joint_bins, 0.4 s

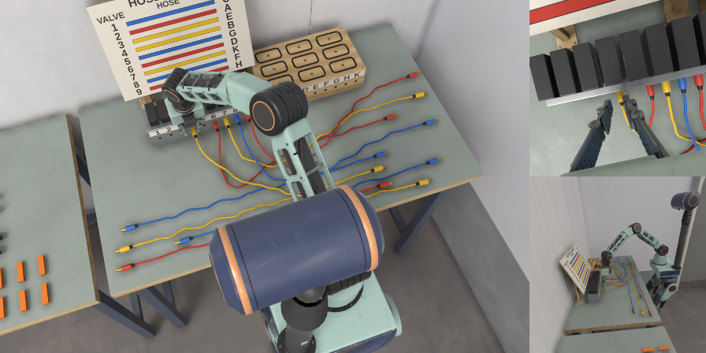R joints -5 47 27 81 -31 48 39, 625 218 84, 19 1 -98, 4 -100 -1, 26. Torso joints 381. Base. Camera -208 216 1295, 44 -12 -89, -32 -95 -3

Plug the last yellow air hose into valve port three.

129 110 159 154 122 129 89 47 127 128 128 128
